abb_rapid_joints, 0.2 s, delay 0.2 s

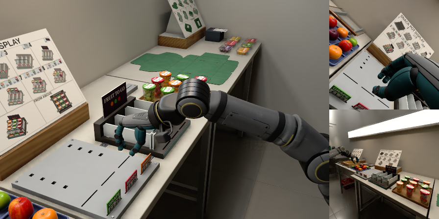R joints -27 25 -6 46 -18 61 29, 600 182 980, 25 3 -97, 97 -6 25, 17, tips 13 25 104, 18 54 106, 3 55 105. Torso joints 259. Base. Camera 263 727 1401, 36 -82 -45, -91 -41 2
MoveAbsJ [-26.6,25.4,-5.7,45.8,-18.2,61.3,28.5], vmax, fine, tool0;
g_MoveTo 16.8;
Set_thumb [12.8,24.7,104.3];
Set_index [17.5,53.6,105.6];
Set_middle [3.0,54.6,105.2];
Set_torso [259.1];
Set_base [0.0,0.0,0.0];

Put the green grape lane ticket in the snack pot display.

MoveAbsJ [-32.8,22.0,-9.2,69.3,-28.3,39.8,39.8], vmax, fine, tool0;
g_MoveTo 16.7;
Set_thumb [13.0,24.8,105.0];
Set_index [17.5,53.7,105.6];
Set_middle [3.1,54.6,105.2];
